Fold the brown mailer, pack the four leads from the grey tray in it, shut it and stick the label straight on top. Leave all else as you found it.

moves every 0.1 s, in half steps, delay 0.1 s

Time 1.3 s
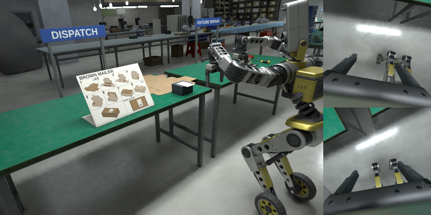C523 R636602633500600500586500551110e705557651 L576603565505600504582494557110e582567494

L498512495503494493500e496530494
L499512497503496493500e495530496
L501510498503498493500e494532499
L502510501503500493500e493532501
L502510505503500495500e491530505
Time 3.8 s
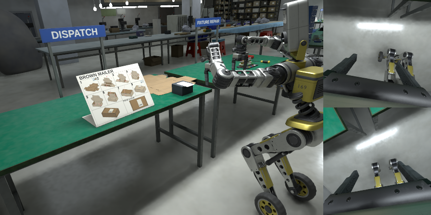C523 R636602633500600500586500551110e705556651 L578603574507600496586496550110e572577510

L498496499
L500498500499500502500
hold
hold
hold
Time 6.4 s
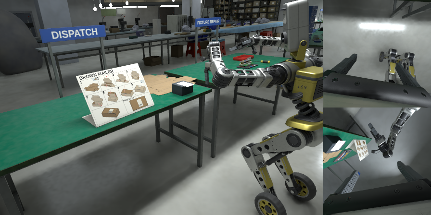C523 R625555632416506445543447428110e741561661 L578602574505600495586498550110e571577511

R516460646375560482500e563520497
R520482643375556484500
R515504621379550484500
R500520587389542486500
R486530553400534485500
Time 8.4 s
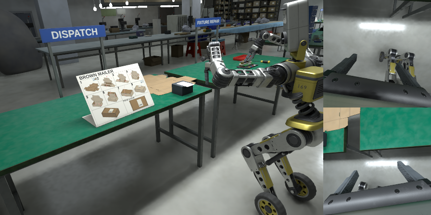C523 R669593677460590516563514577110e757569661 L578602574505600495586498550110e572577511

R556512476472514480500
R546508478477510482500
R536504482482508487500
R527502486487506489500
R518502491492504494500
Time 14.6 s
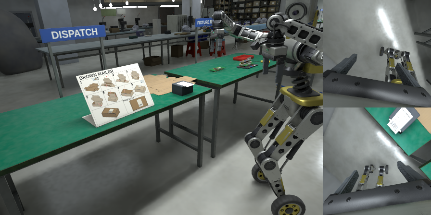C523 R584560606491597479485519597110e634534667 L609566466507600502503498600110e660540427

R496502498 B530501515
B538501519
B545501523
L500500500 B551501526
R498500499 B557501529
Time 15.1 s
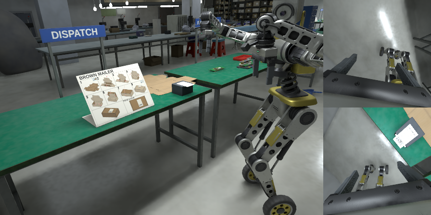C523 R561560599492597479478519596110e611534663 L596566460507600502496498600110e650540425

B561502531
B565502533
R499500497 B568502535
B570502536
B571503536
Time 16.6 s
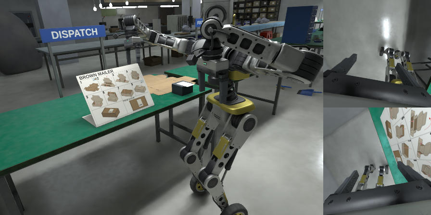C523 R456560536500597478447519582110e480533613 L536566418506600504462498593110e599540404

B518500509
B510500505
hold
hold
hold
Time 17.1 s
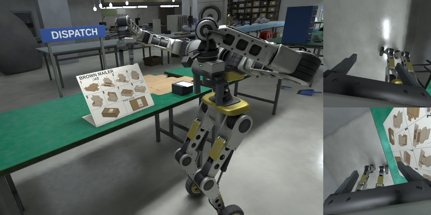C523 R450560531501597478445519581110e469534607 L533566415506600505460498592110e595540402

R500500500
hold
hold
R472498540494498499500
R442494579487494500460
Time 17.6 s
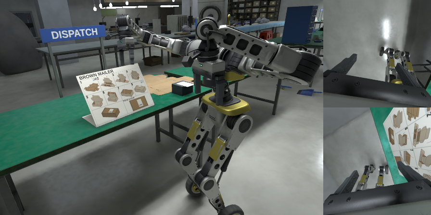C523 R450560531501597477444520581110e470534607 L533566415506600505460498592110e595540402

R428492599484494501500
R429490597484494501500
R431494593482496500500
R433500594479498501500e527512540
R433508594478498500500
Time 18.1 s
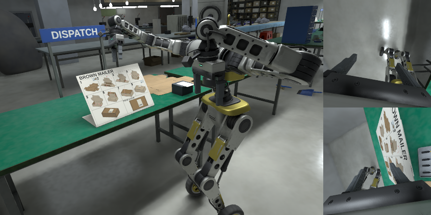C523 R431558557502592462441532574070e477540621 L533566415506600505460498592110e595540402

R438514588477498498500
R449528569478500496500
R465532545480500495500
R482522523
R495506506
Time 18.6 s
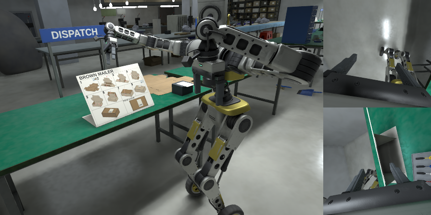C523 R418564576505583444441548565070e480544626 L533566415506600504460498592110e595540402

R500500500500500500500
hold
hold
R499520484
R497538470
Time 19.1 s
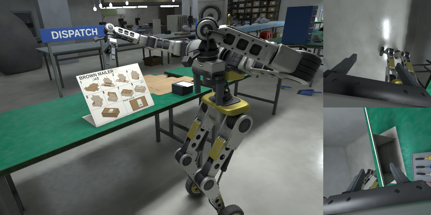C523 R418564576505582443441548565070e480544626 L533566415506600504460498592110e595540402

R496548462
R499548464500498500500
R501548465
R501544470
R502528481
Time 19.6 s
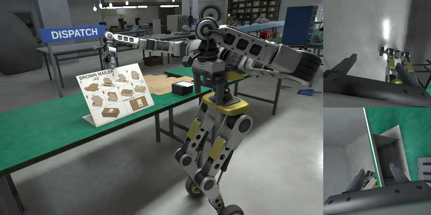C523 R417577566506582444441548565070e479548625 L533566415506600504460498592110e595540402

hold
hold
R499500502500500500495
hold
R500500500500500500495
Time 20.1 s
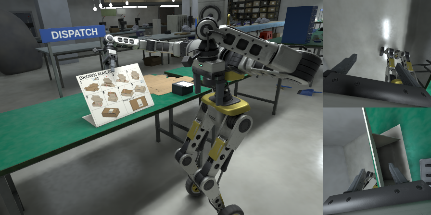C523 R418579565506582444441548565065e479549625 L533566415506600504460498592110e595540402

hold
R500500500500500500495
hold
R500500500500500500495
hold
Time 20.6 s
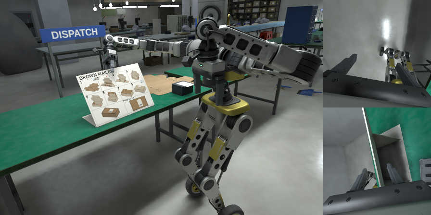C523 R418579565506582444441548565050e479549625 L533566415506600504460498592110e595540402

R500500500500500500495
hold
R500500500500500500495
hold
R500500500500500500495
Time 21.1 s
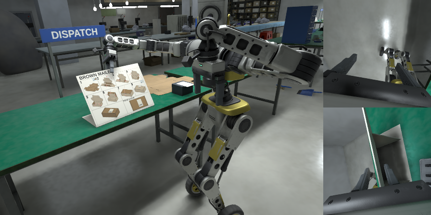C523 R418579565506582444441548565040e479549625 L533566415506600504460498592110e595540402

hold
R500500500500500500495
hold
R500500500500500500495
hold
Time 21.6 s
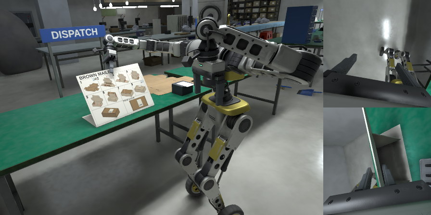C523 R418579565506582444441548565025e479549625 L533566415506600504460498592110e595540402

R500500500500500500495
hold
R500500500500500500495
hold
R500500500500500500495
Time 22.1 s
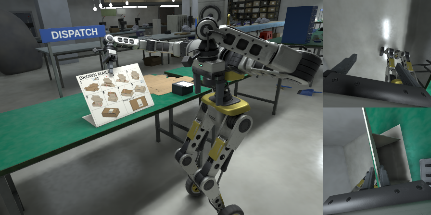C523 R418579565506582444441548565015e479549625 L533566415506600504460498592110e595540402

hold
R500500500500500500497
hold
R500496500500500500497
R500482500
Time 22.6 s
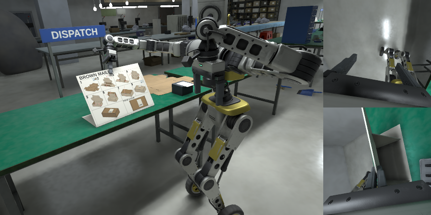C523 R418579565506582444441548564003e479549625 L533566415506600504460498592110e595540402

R500466500
R500456500
R500458500
R500474500498500499505
Re504490502
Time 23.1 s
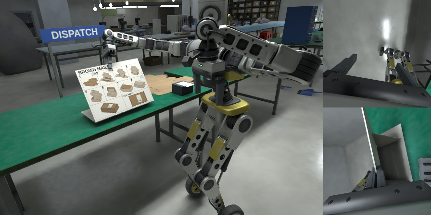C523 R418571565506583444441548565003e478547623 L533566415506600504460498592110e595540402

R500498500
hold
hold
hold
R487488489500516500500
R472480480500534500500
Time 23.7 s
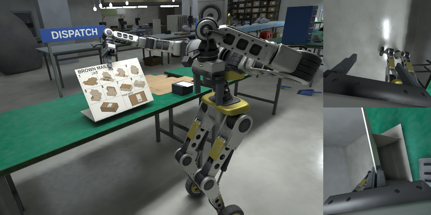C523 R417571565506582444441548565003e478546623 L533566415506600504460498592110e595540402

R466486473498540499500
R466498473498542499500
R464504474498542499500
R464500474498542499500
R463498471498542499500
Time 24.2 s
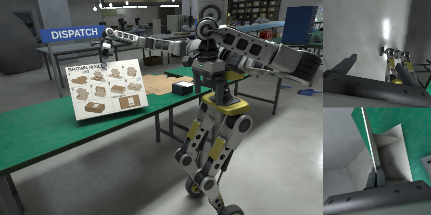C523 R408569559485582445468548582003e477545622 L533566415506600504460498592110e595540402

R462494473500542500500
R462494473500542500500
R464494474498540499500
R479496483498524499500
R493496497498508499500
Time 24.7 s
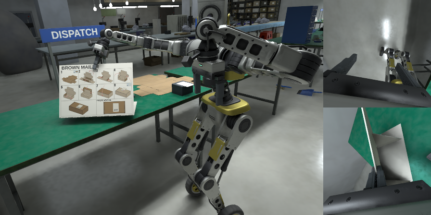C523 R398568551465582456502548588003e473544617 L533566415506600504460498592110e595540402

hold
hold
hold
hold
R502500501
hold
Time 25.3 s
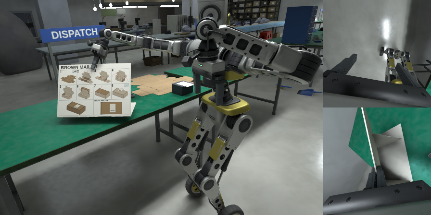C523 R397568551463582457505548587003e473543616 L533566415506600504460498592110e595540402

hold
hold
B503500503
B515500512
R501498498 B531501524
R496502494 B545501534
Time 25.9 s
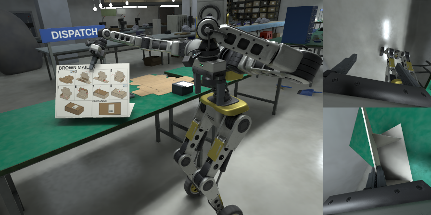C523 R394568546464582456503548587003e470543614 L533566413505600504458498591110e595540401

B553502540
R499498497 L501500498 B554502542
Re502494501 L503500499 B550502539
B541501532
B527501521
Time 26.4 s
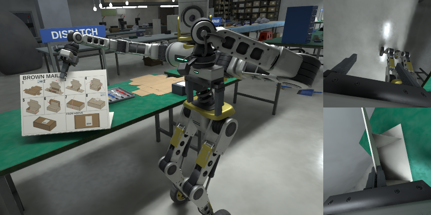C523 R369569506471583451490548587003e435543586 L526567395505600506445498584110e590540394

B512500508
R505496507 L503498504 B509500496
B520500486
B537499477
R494504495 L491504496 B550499471
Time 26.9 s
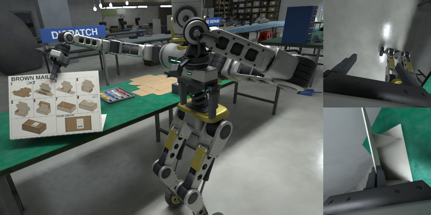C523 R361568501471582451490548587003e425543578 L517566390505600505445498584110e583540388

R496502500 B556498468
B555498468
B549499471
B539500477
B524500486
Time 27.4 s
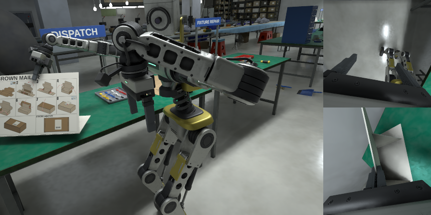C523 R336569507466583455501548588003e410543576 L479566378506600505455498589110e545540369

R505494498 L506498501
hold
R504494500
hold
hold
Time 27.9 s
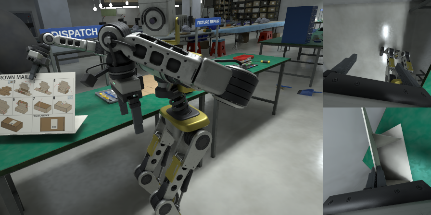C523 R333568507465582455502548588003e406543576 L474566377506600505457498590110e537540366

hold
hold
hold
R482498487500520500500
R466498475500540500500
R458498467497546501500
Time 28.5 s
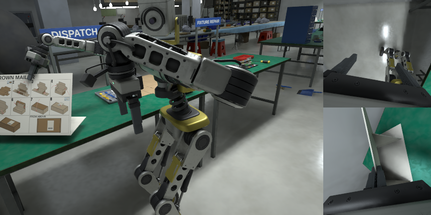C523 R330568506461583460511548587003e406542574 L474566377506600505457498590110e537540366

R459498469497546501500
R461498470498546499500
R464500469498546499500
R464498469497546501500
R466498473499546502500
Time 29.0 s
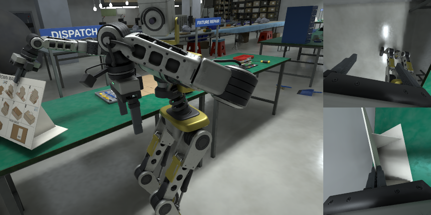C523 R319569498447583480547548574003e399539559 L474566377506600505457498590110e537540366

R474514476500538500500e489490435
R480538482500528500500e494502453
R488552492497514501500
R496556498500504500537
R502534501
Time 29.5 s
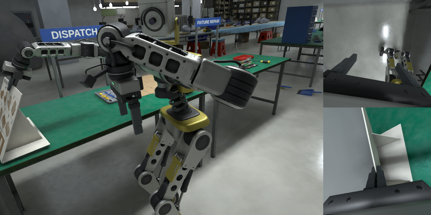C523 R313577493443582495565548559008e397539545 L474566377506600505457498590110e537541366

R503514499
hold
R504496502
R519470502
R539442503
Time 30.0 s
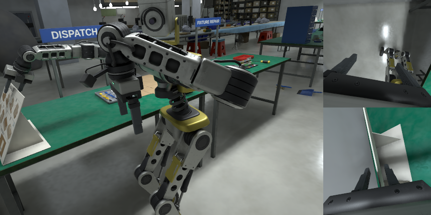C523 R314579493444582495565548559040e396541546 L474566377506600505457498590110e536540366

R548430506
R548430506
R547430505e513462524
R544434506e511466519
R529460505e506482510
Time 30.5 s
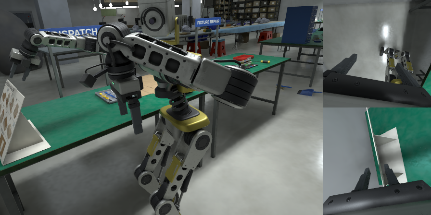C523 R327561494443582495565548559040e399534553 L474566377506600505457498590110e537540366

R508488502
hold
hold
hold
B496500493
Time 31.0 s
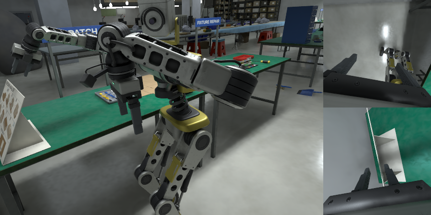C523 R329557494444582495565548559040e400531554 L474566377506600505457498590110e537540366

B491500482
B485500468
R502498505 B479501456
L499500502 B474501445
L499500502 B470502437
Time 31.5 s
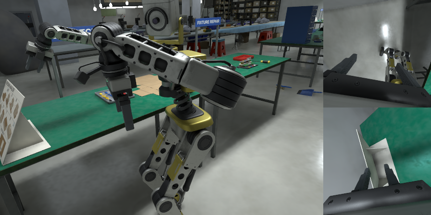C523 R337558517444583501571548552040e411531566 L468566384506600504467498594110e531540366

R502500501 B467502430
R502500501 B466503426
B465503424
R500500500 B465502425
L500500500 B467502428
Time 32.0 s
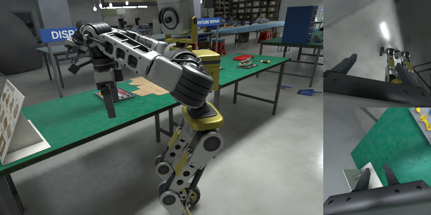C523 R367557567446582516582548531040e450531594 L457566404507600502493498600110e513540369

B469502434
B473502442
B478501452
R498500499 L501500498 B483501463
R496500498 B489500476
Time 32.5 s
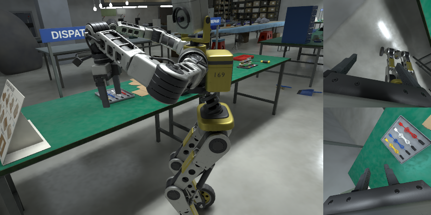C523 R401557601451582528587548512040e490531609 L453566422507600501515498599110e499540376

R497500496 B495500489
R495500496 L499500497 B501500493
R496502498 B506500485
B512499472
R502502505 L498500504 B517499459
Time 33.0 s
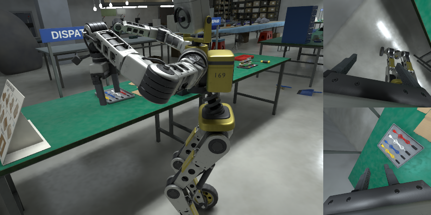C523 R407557608452582531587548507040e499531612 L449566426507600500521498598110e494541379

B521499447
B524499438
R502500501 L499500502 B527498432
B529498427
R501502503 B530498424
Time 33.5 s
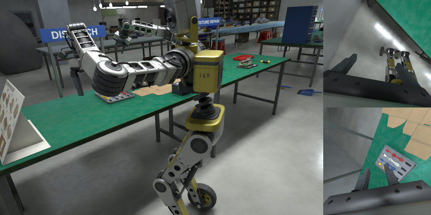C523 R423557640460582541587548487040e512531623 L423566454507600499542498591110e459540396

B530498424
L500500500 B529498426
B527498431
B525498437
B521499446
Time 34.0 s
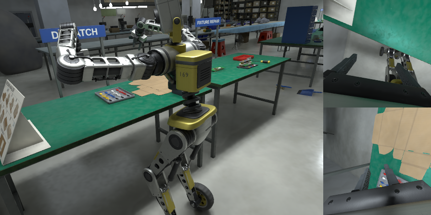C523 R451558674473582550580548464040e532532633 L401566494507600496565498576110e419540429

R498498499 L501500498 B517499457
B512500469
R499498497 B507500481
R499500497
L502500496
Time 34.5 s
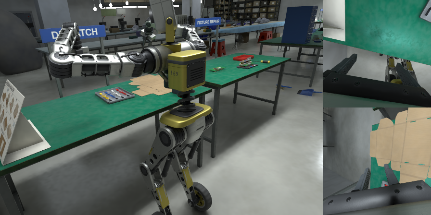C523 R467557686479583553575548454040e544531635 L394566514506600496574498567110e402540451

R498500499
hold
hold
hold
hold
R520528496495494496500 L515522547505502504500
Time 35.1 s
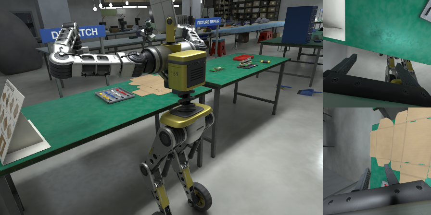C523 R466557686479582553575548454040e544531635 L395566513506600496574498567110e402541450

R540556490489488490500 L531544593510506511500
R550568493487486489500 L541554613511506514500
R547566489487486489500 L541552613514506513500
R546566487487486489500 L539552612514506511500e475480579
R547566489487486489540 L538552614514504511460
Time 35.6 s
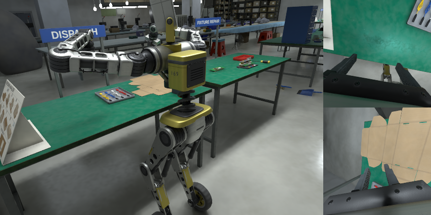C523 R476570684481588544582539459040e553537636 L403577535497600503577500564110e397537463

R547566489487488489500 L538554614516504512460
R545566489487488489500 L539554612517504510460
R545566489488488488500e530518497 L539554612517504510460
R546566491488488488500e526516497 L539554612516504512460
R545568489487488489500e524512496 L539554612516504512487
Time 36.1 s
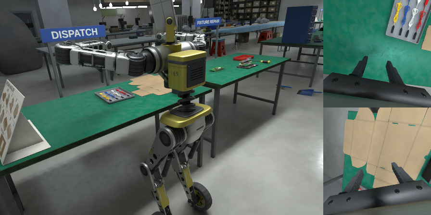C523 R488588681486594531590526465080e563544636 L413591565487598517579500561037e393536489

R545568489488488488500e522516495 L539554612516504512500e518516611
R545564489488488488500 L539554612516502512500e524520607
R547564489486488487500 L539552612517502510500e532528604
R550564489486488487500 L539552612517502510500e539534599
R548564488488488488500 L539552612518502513500e550538599
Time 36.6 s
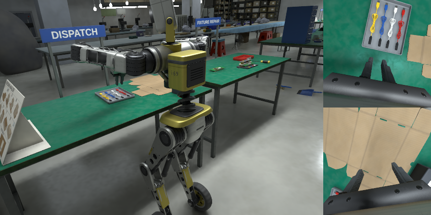C523 R501606677493598519596512474080e569548635 L425605594478593531581500558024e398540518

R545560490489490490500 L541550613518500513500e559538595
R539556492491490491500 L541548609518500513500
R529550494495492493500 L534544592514500511500
R518540495497496496500 L522538570512500508500
R508524497 L510524538508498506500
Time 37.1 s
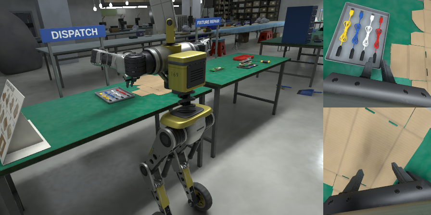C523 R511622675501600510599501483080e572553633 L436619622469584544582500558024e414551541

hold
L497500501502500501500
L497500501
hold
R500500500 L500500500
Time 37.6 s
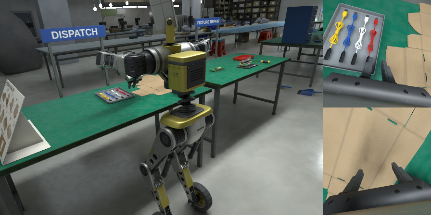C523 R513625674501600509599500483080e572554633 L437622627466582547581500558024e418554544

hold
hold
R497500501498500499500
hold
hold
hold
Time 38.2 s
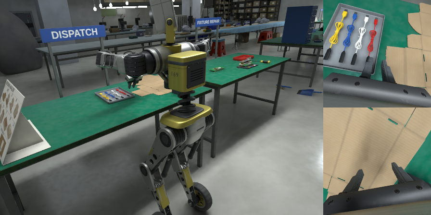C523 R512625675502600508599500483080e571554634 L437622627467582547581500558024e417554544

L497522507
L493542514
L493550519e519526511
L492544516
L492540512
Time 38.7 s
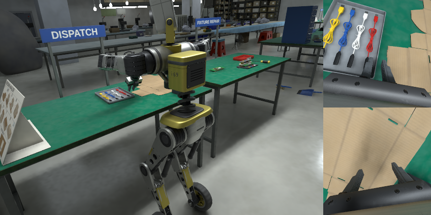C523 R512625675502600508599500483080e571554634 L436629630467582547581500558024e420559546

L493536510
R500500500 L497520507
hold
L500500500
L500500500500500500495
